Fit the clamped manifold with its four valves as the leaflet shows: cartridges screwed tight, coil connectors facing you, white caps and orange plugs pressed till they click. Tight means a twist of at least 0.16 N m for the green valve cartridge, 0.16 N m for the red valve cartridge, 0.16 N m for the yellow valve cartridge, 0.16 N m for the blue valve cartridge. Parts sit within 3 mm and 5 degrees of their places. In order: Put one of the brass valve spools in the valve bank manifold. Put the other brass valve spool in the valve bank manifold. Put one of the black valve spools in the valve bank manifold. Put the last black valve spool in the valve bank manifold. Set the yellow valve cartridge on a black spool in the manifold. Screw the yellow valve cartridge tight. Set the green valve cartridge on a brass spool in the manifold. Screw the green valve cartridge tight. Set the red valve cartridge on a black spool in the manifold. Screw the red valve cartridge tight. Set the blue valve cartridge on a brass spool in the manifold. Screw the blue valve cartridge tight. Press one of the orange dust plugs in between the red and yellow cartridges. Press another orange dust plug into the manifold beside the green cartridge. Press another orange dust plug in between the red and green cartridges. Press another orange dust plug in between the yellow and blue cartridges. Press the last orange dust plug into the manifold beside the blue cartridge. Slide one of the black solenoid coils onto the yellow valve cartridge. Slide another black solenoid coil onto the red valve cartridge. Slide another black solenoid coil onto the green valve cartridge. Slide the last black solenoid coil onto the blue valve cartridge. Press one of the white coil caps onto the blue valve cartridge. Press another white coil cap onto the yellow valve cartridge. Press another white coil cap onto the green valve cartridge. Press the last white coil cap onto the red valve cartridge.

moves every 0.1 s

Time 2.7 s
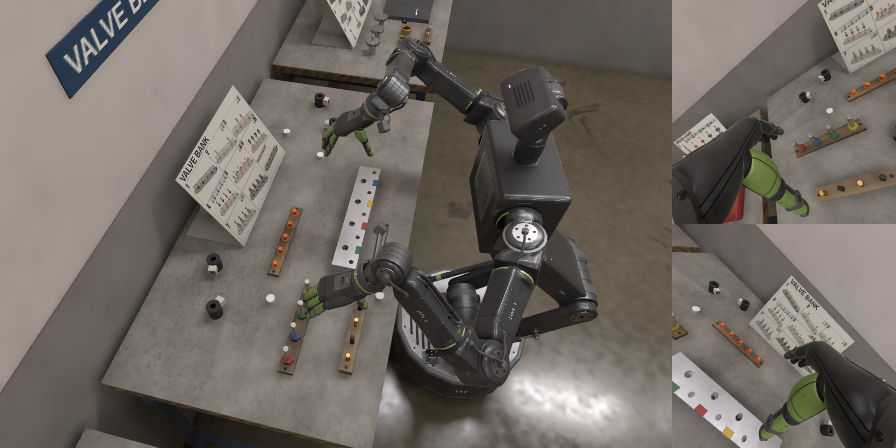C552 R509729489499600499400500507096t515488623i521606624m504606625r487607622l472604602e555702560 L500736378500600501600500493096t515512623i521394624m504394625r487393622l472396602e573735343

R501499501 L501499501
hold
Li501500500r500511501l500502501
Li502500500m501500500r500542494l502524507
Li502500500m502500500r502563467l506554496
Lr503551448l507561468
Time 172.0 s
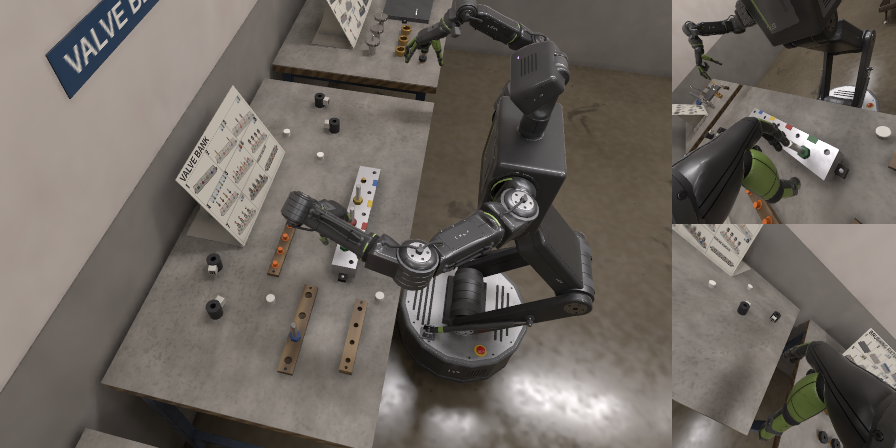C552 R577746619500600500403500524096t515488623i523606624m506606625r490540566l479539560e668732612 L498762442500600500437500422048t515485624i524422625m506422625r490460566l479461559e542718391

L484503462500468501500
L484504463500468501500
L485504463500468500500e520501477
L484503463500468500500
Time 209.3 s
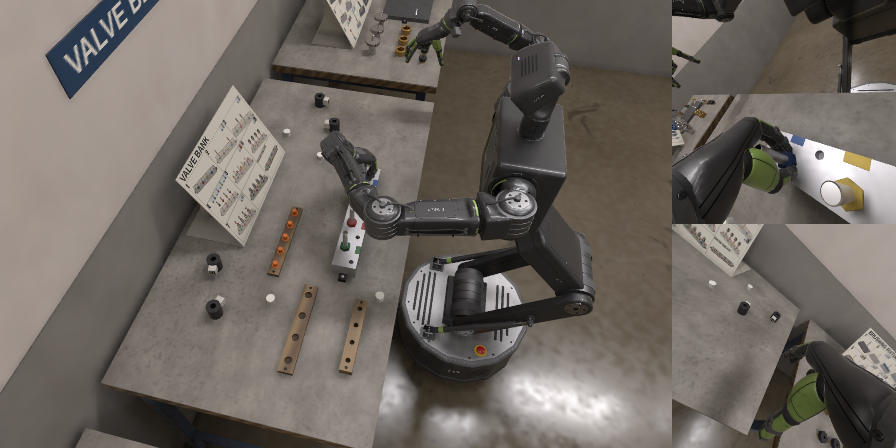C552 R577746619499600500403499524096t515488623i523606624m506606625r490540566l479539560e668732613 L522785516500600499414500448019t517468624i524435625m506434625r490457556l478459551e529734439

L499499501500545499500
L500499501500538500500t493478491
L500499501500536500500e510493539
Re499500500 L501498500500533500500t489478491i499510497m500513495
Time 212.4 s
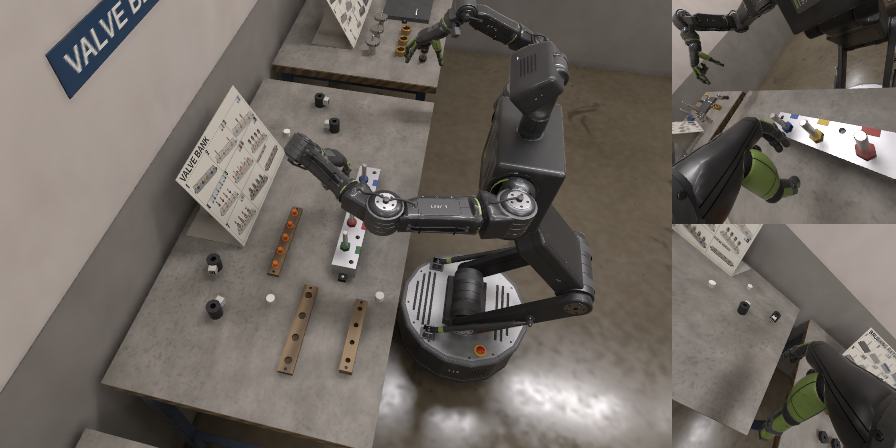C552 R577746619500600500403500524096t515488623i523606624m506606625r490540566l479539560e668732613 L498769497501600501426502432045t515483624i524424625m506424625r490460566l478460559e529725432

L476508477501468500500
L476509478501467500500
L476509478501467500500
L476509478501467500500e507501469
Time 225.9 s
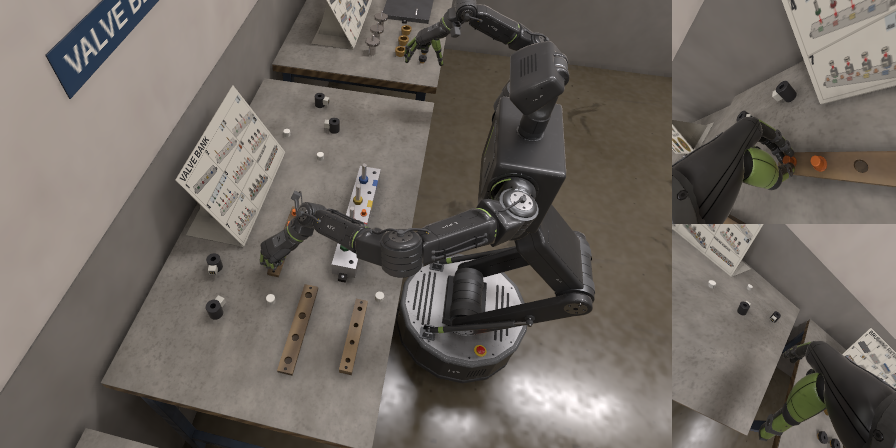C552 R577746619500600500403500524096t515488623i523606624m506606625r490540566l479539560e668732613 L456793442496600499596505529005t515463624i524443625m506443625r490459561l479460556e536721401

L502488499r500499497l500500498
L507478499i499506498l500500498
L524473498500501500500e512483482
L542472497m500506498r500499497l500499498e520482471
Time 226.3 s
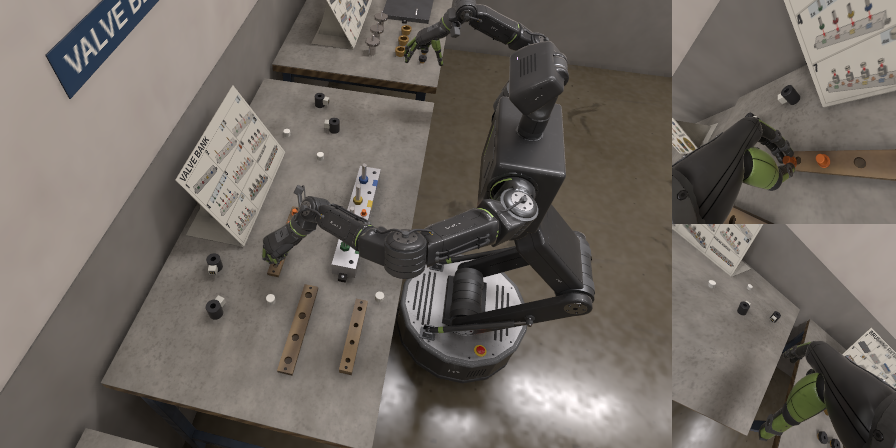C552 R577746619500600500403500524096t515488623i523606624m506606625r490540566l479539560e668732612 L461786442496600499596505528005t515464624i524443625m506444625r490459559l479460553e539717397

L553474496500502500500t500488496m500506497e524486467
L557478496500502500500t501486496i499507498m500507497e526490467
L557480495500502499500t501485495i499508497m500508496r500499499l500499499e526493470
L557480496500503499500t501484494e526496473
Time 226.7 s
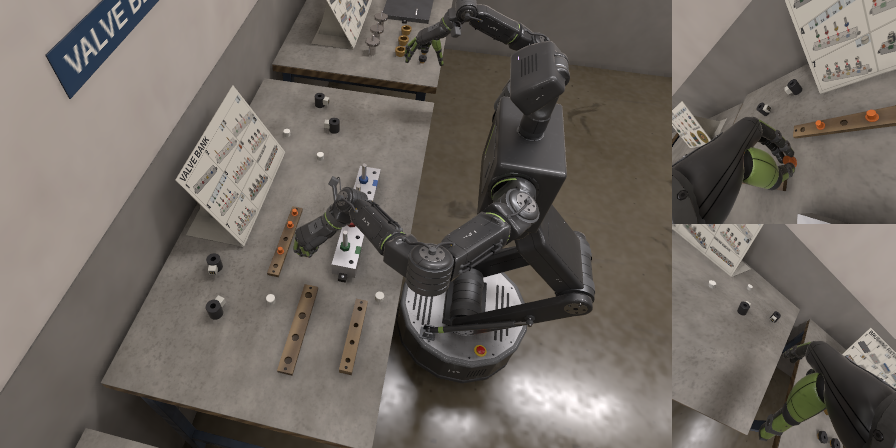C552 R577746619500600500403500524096t515488623i523606624m506606625r490540566l479539560e668732613 L485776441495600499597505526005t515463624i524443625m506444625r490458556l478459552e550712383

L557481496i498508497e525499476
L557486496500502499500e524502478
L546503497e516506485
L531519498500501499500e508509491
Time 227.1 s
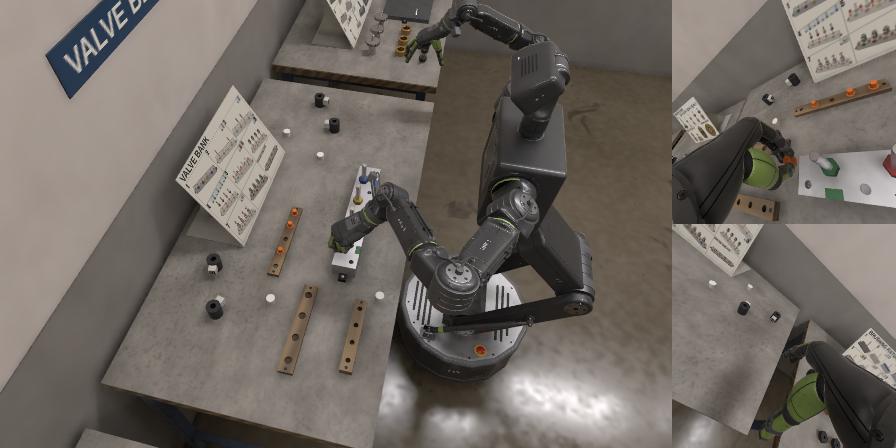C552 R578746619499600500403500524096t515488623i523606624m506606625r490540566l479539560e668732613 L508771440495600499597505522005t515463624i524443625m507444625r490457556l478459551e560713373

L515524499
L504521499t500489497i499505498m499506497
L500512499
hold
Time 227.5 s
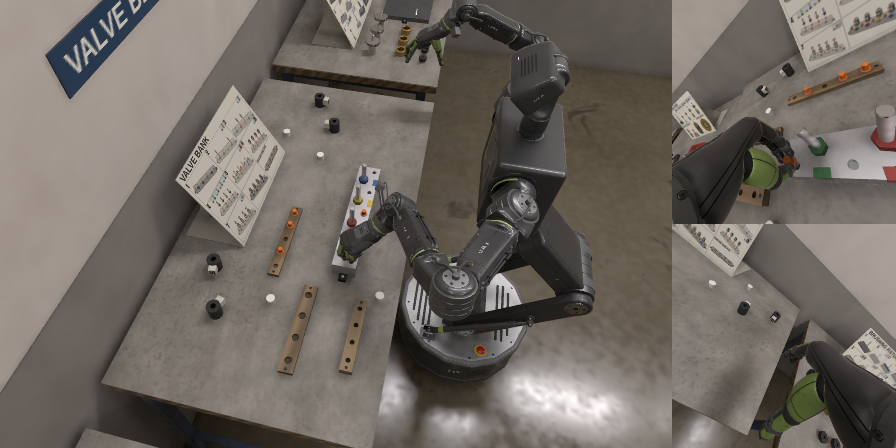C552 R577746619500600500403500524096t515488623i523606624m506606625r490540566l479539560e668732613 L511780439495600499597505522005t515464624i524443625m506444625r490457556l478459551e560716373

hold
hold
hold
L499500500
hold
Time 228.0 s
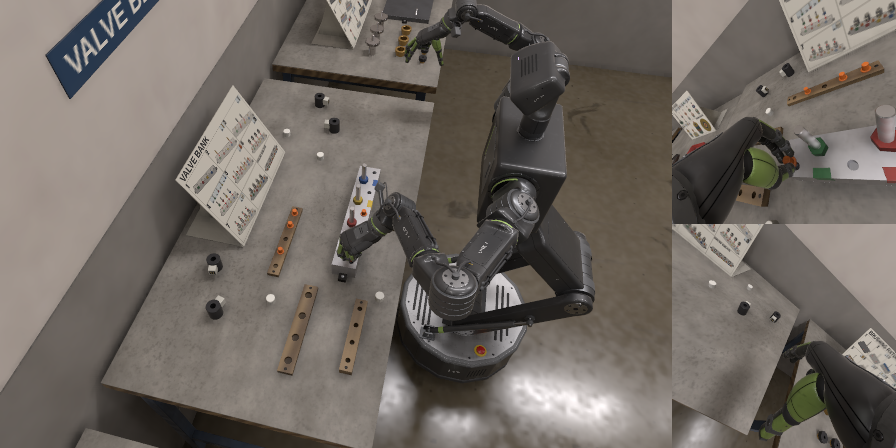C552 R577746619500600500403500524096t515488623i523606624m506606625r490540566l479539560e668732613 L511780439496600499597504522005t515464624i524443625m506444625r490457556l478459551e559716373

L499500500
hold
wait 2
L501501500
L502503499
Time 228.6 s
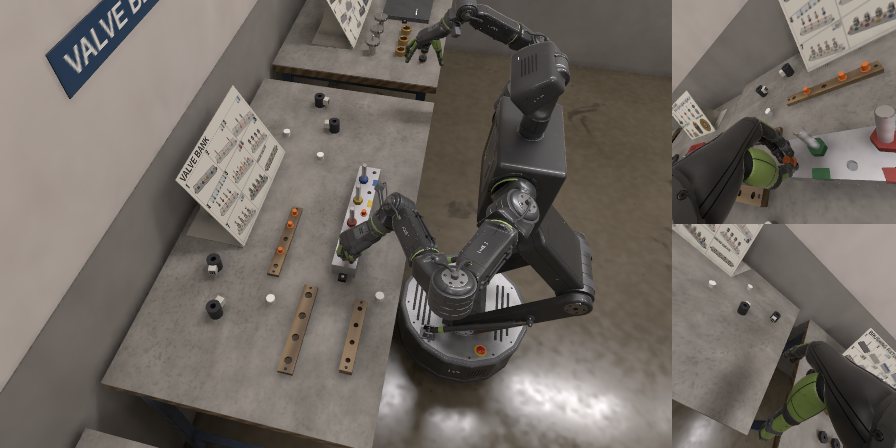C552 R577746619500600500403500524096t515488623i523606624m506606625r490540566l479539560e668732613 L511780440496600499597504522005t515464624i524443625m506444625r490457556l478459551e559716373

L503504499
L502503499
L500502499
L499502498
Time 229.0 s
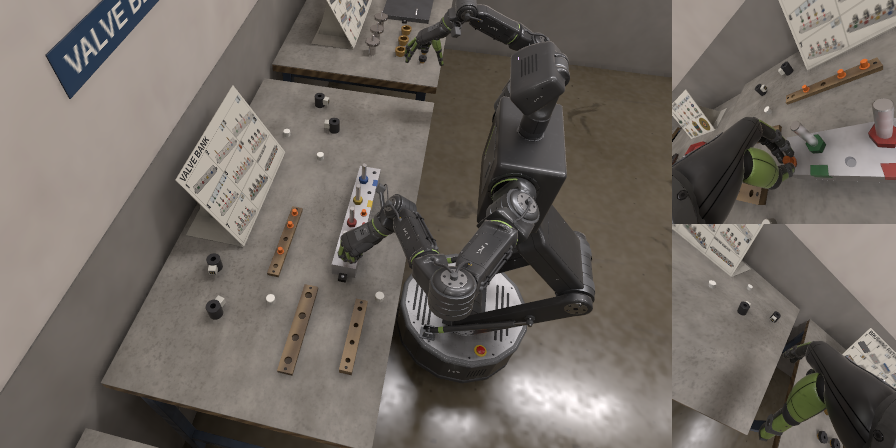C552 R577746619500600500403500524096t515488623i523606624m506606625r490540566l479539560e668732613 L512782439496600499597504522005t515464624i524443625m506444625r490457556l478459551e559717373

L499503498
L499505498
L500505499
L500505500
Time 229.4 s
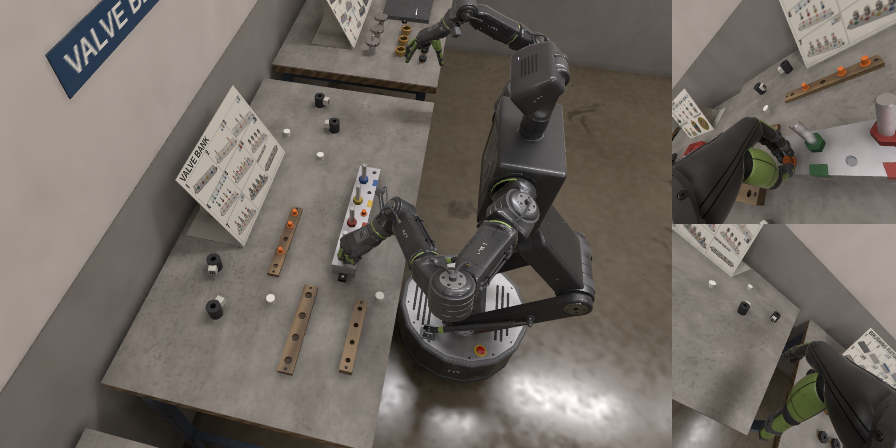C552 R577746619500600500403500524096t515488623i523606624m506606625r490540566l479539560e668732613 L512784439496600499597504522005t515463624i524443625m506444625r490457556l478459551e559718373

L500505500
L500506500
L501507500t501487495i498506498
L500507500t502485495i498507498m500507497
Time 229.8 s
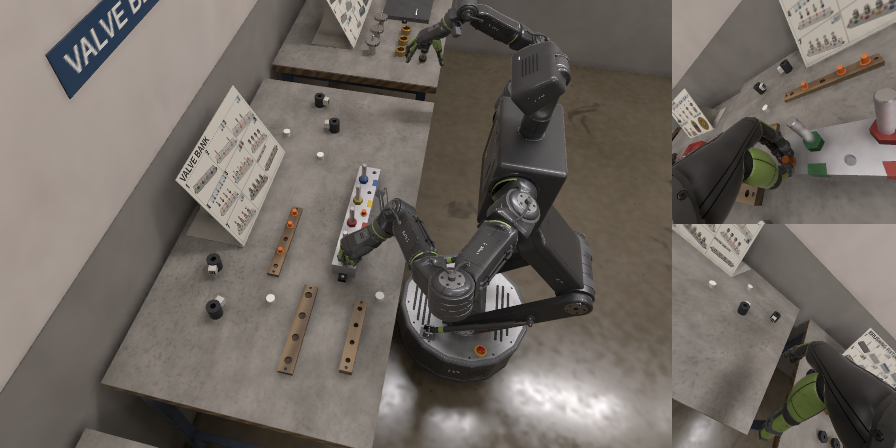C552 R578745619499600500403499524096t515488623i523606624m506606625r490540566l479539560e668732613 L512785439495600499597505522004t514463624i524443625m506443625r490457556l478459551e559718373

L500506500t502484494i498508497m500509496
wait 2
L500505500t502489496i499505498m500506497
L500504500t500497499i500501499m500502499
Lt500501500i500499500m500499500
Lt500503500i500497500m500497500
Lt500505500i500495500m500494500
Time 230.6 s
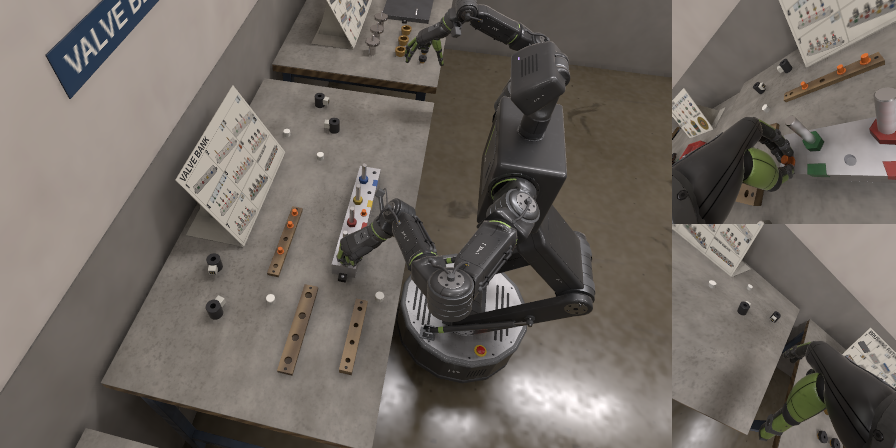C552 R578746619499600500403500524096t515488623i523606624m506606625r490540566l479539560e668732613 L512785439495600499597505522008t514465624i524441625m506442624r490457556l478459551e558718373

L500501500t501509500i500491500m500489501r500501502l501501504
L500492500t501510501i500493501m501488502r500502506l500501503
L499480500t501510501r500501504l501502506
L491469502t500503500m500499500r500503504e501484503
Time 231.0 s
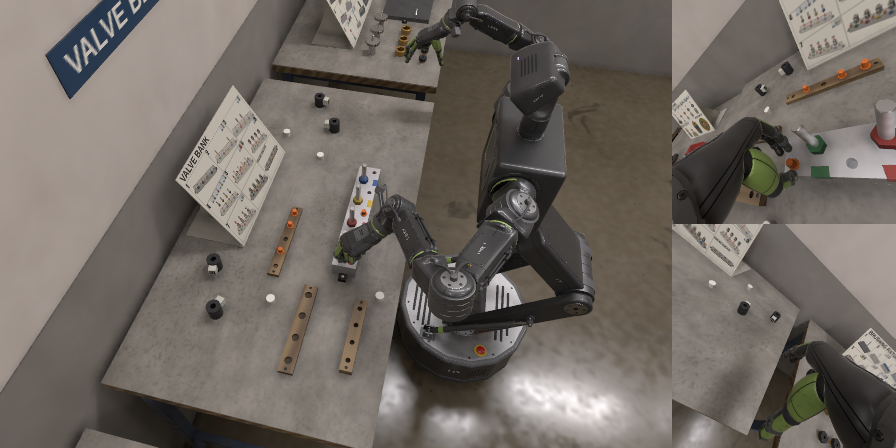C552 R577746619500600500403500524096t515488623i523606624m506606625r490540566l479539560e668732613 L511780439496600499597504522028t515475624i524433626m506430626r490459561l478460556e559717373

L480465505t500499500m500503500r500502503l501501504e496480508
L464476511500499500500r500501503
L451493515500498499500t500498500r500500502
L446506516500498499500r500500502l500500501
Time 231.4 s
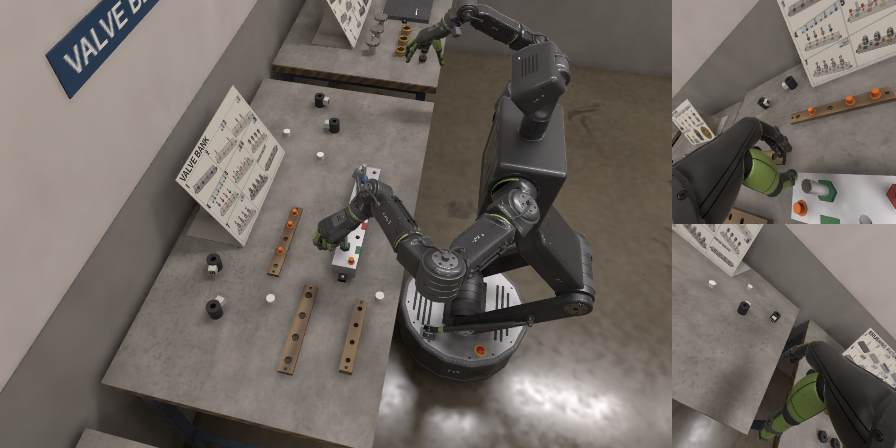C552 R578746619499600500403500524096t515488623i523606624m506606625r490540566l479539560e668732613 L494773445497600499597504524025t515473624i524433626m506434625r490461564l479461559e553711380

L446512515500498500500r500500502
L447515514500498501500r500499501e473502535
L448517514500498501500r500499501e474505537
L452517514500498501500e477510535
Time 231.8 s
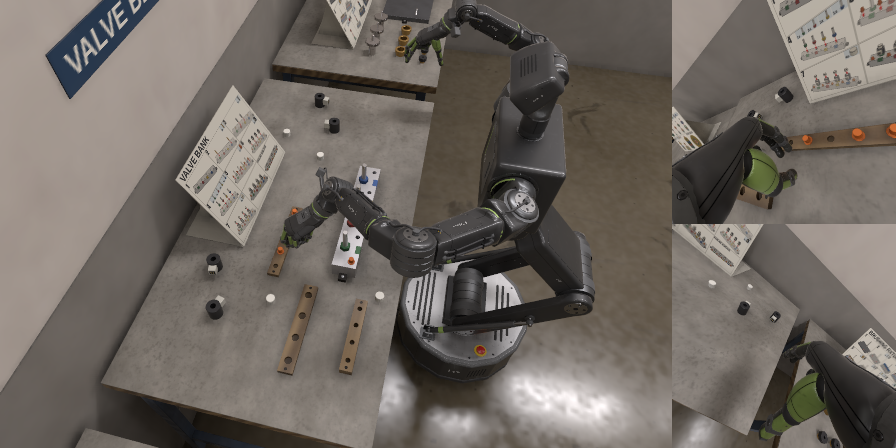C552 R577746619500600500403500524096t515488623i523606624m506606625r490540566l479539560e668732613 L471779451497600498596503527024t515473624i524433626m506434625r490460566l479461560e541712395

L457517512501498501500e480512533
L471517508
L485515503
L495508500
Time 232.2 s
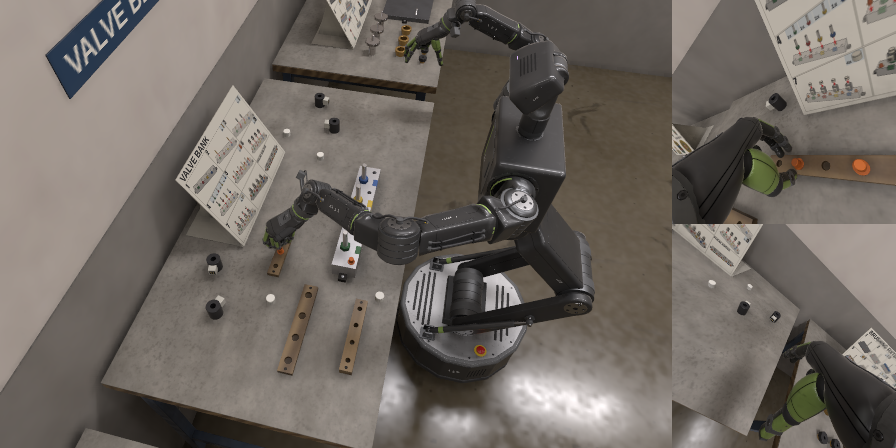C552 R577746619500600500403500524096t515488623i523606624m506606625r490540566l479539560e668732612 L460786455497600499596503528024t515473624i524433626m506434625r490460566l479461560e535716406

hold
hold
hold
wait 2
L501500498
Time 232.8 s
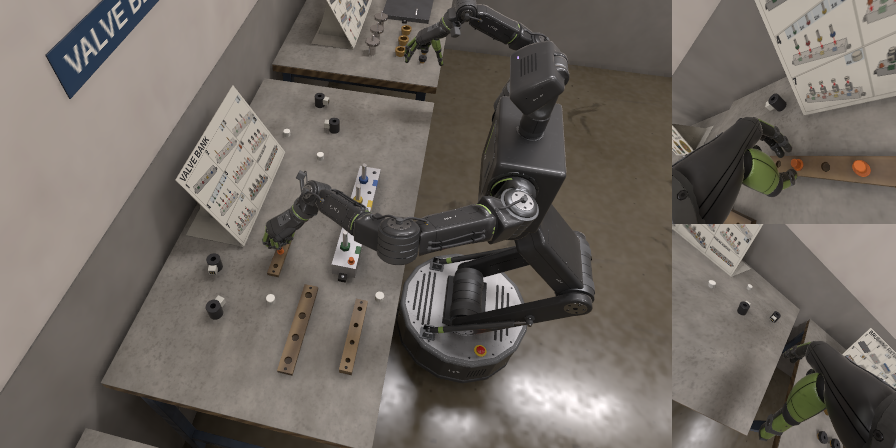C552 R577746619500600500403500524096t515488623i523606624m506606625r490540566l479539560e668732612 L460786455496600499596504528024t515473624i524433626m506434625r490460566l479461560e535717406

hold
L501499498
hold
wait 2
L500507499t500496500i500506500m500505500
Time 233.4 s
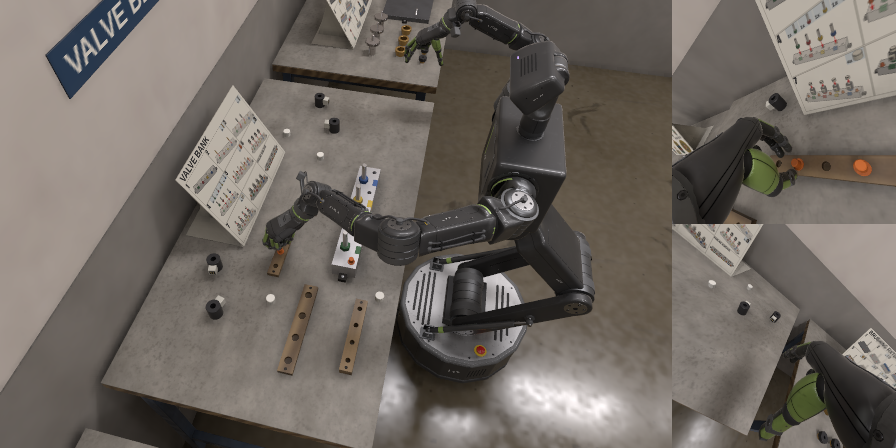C552 R577746619500600500403500524096t515488623i523606624m506606625r490540566l479539560e668732612 L460786454496600499596504528024t515473624i524433626m506434625r490460566l479461560e535717406

L499515499
L499516499t500496500i500507500m500505500
L499513499t500496500i500507500m500506500
L500507499t500496500i500506500m500505500
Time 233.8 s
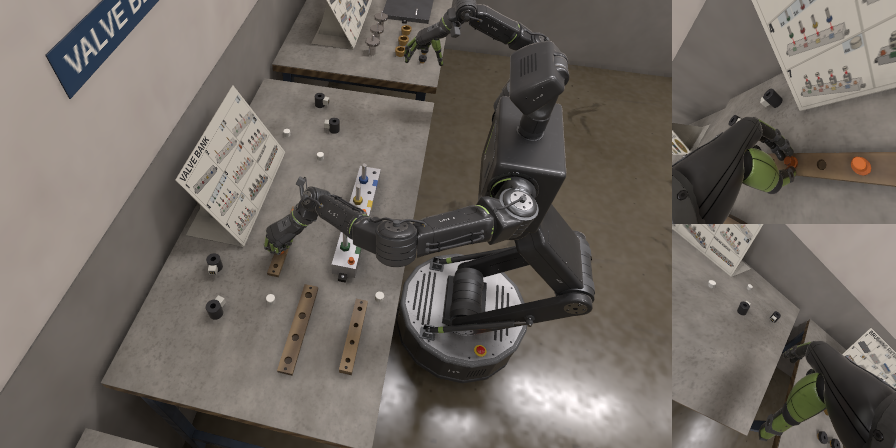C552 R577746619500600500403500524096t515488623i523606624m506606625r490540566l479539560e668732612 L459793454496600499596504528013t515468624i524441626m506440626r490460566l479461560e534720407

Lt500496500i500507499m500506499
Lt500498500i500507499m500501499
Lt500494498i499504498m500503498r500500499l500500499
Lt501487496i498505498m500505498r500500497l500500497
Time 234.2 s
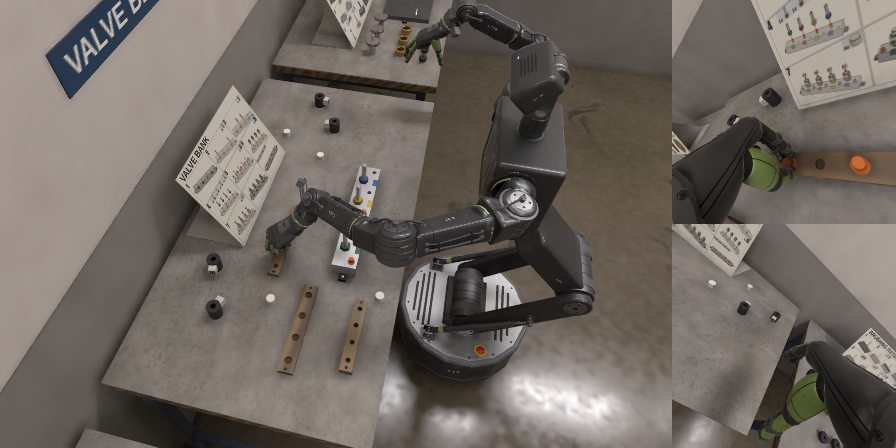C552 R577746619500600500403500524096t515488623i523606624m506606625r490540566l479539560e668732612 L459793454496600499596504528007t515467625i525447626m506443625r490460566l479461559e534721407

Ll501500497
Lt502489497m499506498r500500497
Li498506498m499506497r500500497l501499497
hold
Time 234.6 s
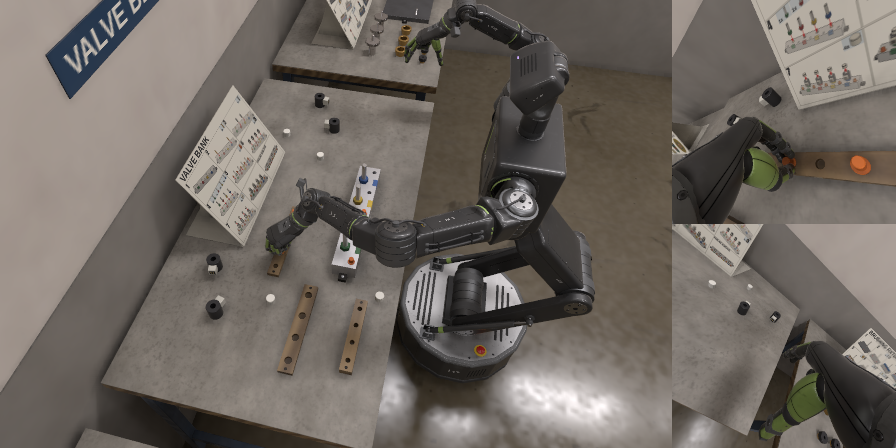C552 R577746619500600500403500524096t515488623i523606624m506606625r490540566l479539560e668732612 L459793454496600499596504528005t515465624i524445626m506443625r491460562l479461556e534721407

Lt501490496i498507497m500506497r500500497
L501497499r500500497l500500498
L502488499
L506478500t501490497i499505498m500505498r499499498l500500498
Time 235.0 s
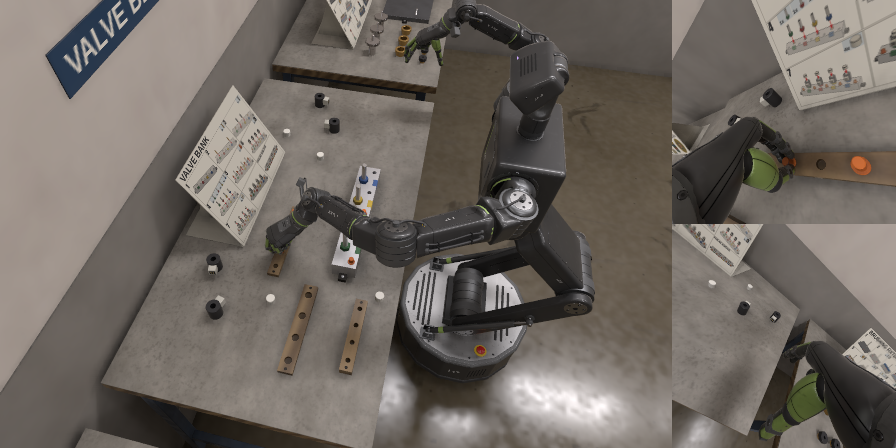C552 R577746619500600500403500524096t515488623i523606624m506606625r490540566l479539560e668732612 L459792454496600499596504528005t515465624i523446625m506444625r491460559l479460553e534720407

L522470502e508479489
L538465504499501500500
L548465504499502500500t501489497i499506498r500499499l500499499
L551467505500502500500t501488496i499507497m500506497
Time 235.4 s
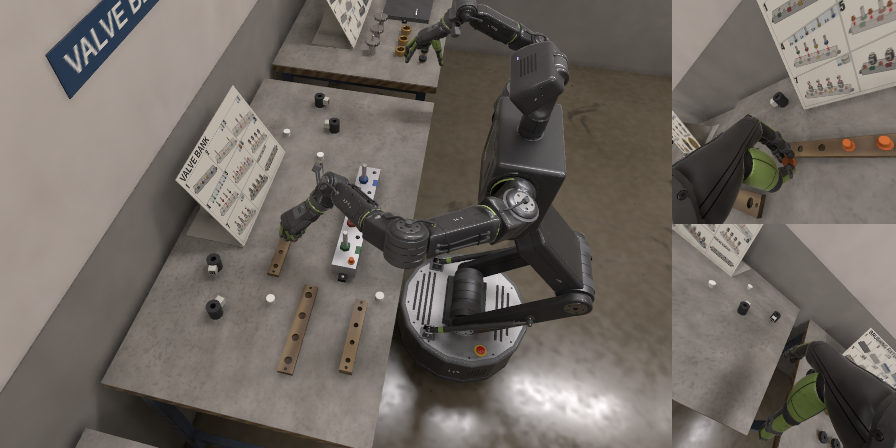C552 R577746619500600500403500524096t515488623i523606624m506606625r490540566l479539560e668732612 L473778456495600499596505527005t515465624i524446625m506443625r490459557l479460552e539711400

L552469505500502500500t501486495i498508497m499507496r500499499e515482483
L552469505t501485495m499508496r500499499l500499499e515481485
L553470506500502499500e514482488
L553474506500502499500t501486495r500499499
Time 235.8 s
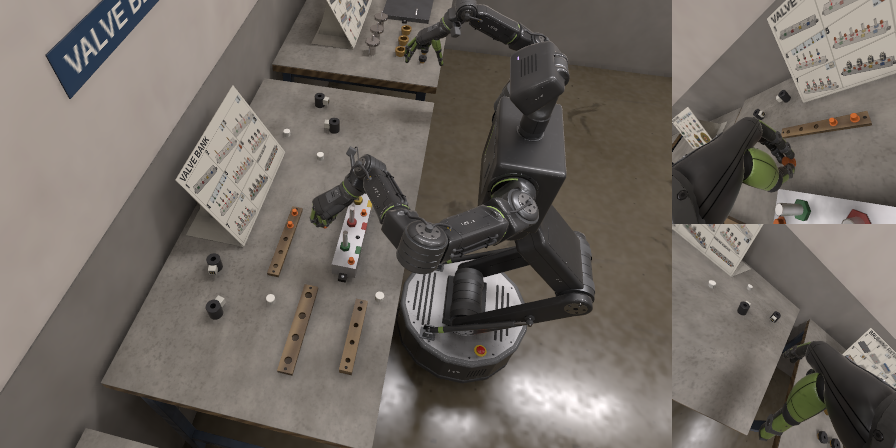C552 R577746619500600500403500524096t515488623i523606624m506606625r490540566l479539560e668732613 L496765459495600499597505524005t515464624i524446625m506444625r490458556l478458551e545704393

L551492505499502499500
L547513505
L533533503500501499500e493508505
L517543502e489515507
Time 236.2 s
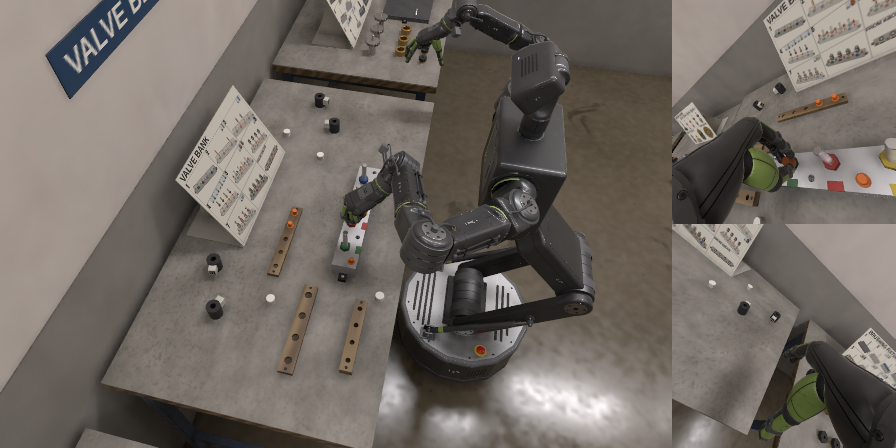C552 R578746619499600500403500524096t515488623i523606624m506606625r490540566l479539560e668732613 L515768461495600498597506522005t515464623i524446625m506444625r490457556l478458551e546703392

L506537500e490515506
L502524499
L501511499
hold
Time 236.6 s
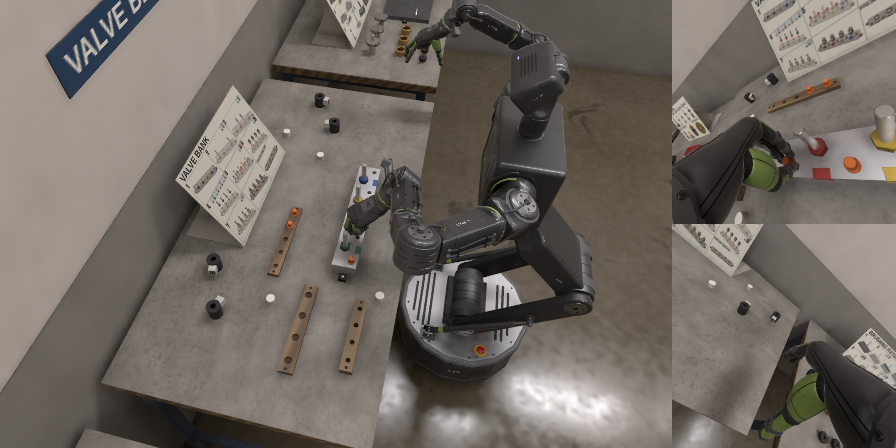C552 R577746619500600500403500524096t515488623i523606624m506606625r490540566l479539560e668732613 L517780461495600498597505522005t515464623i524446625m506444625r490457556l478458551e542708395

hold
hold
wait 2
L499499499
hold
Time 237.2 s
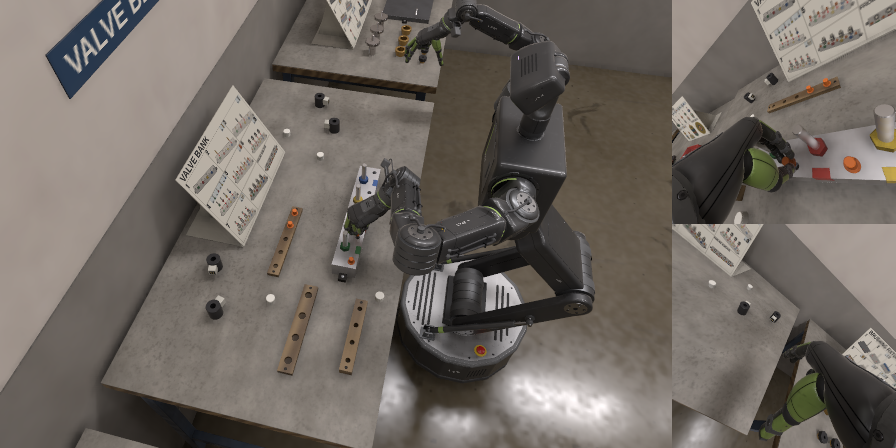C552 R577746619500600500403500524096t515488623i523606624m506606625r490540566l479539560e668732612 L517780461496600498597505522005t515464623i524446625m506444625r490457556l478458551e542708395

hold
hold
L500501499
L502503499
L503504499
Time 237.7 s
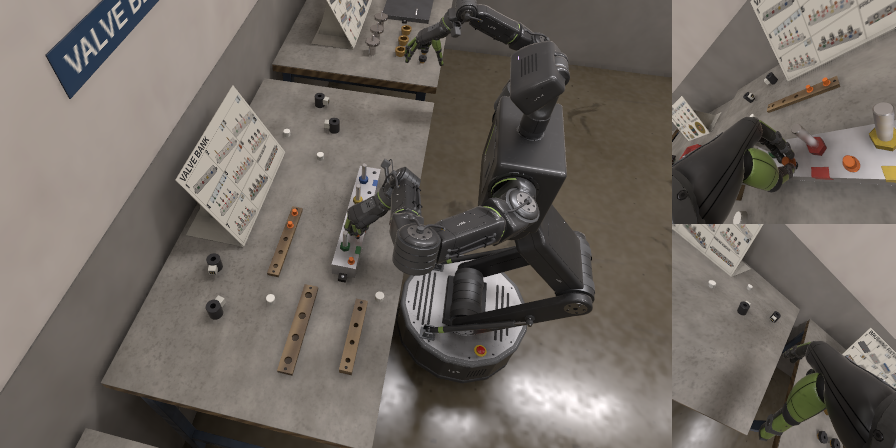C552 R577746619500600500403500524096t515488623i523606624m506606625r490540566l479539560e668732612 L517781461496600498597505522005t515464623i524446625m506444625r490457556l478458551e542709395

L502503499
L500502499
L499503498
L499504497t500487496
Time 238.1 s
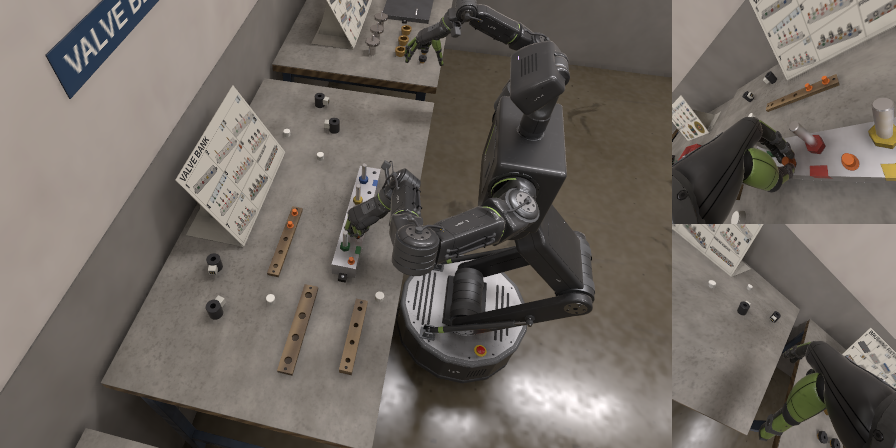C552 R577746619500600500403500524096t515488623i523606624m506606625r490540566l479539560e668732612 L517782461496600498597505522005t515464623i524446625m506444625r490457556l478458551e542709395

L500504497
L500504499
L500505500
L500506500
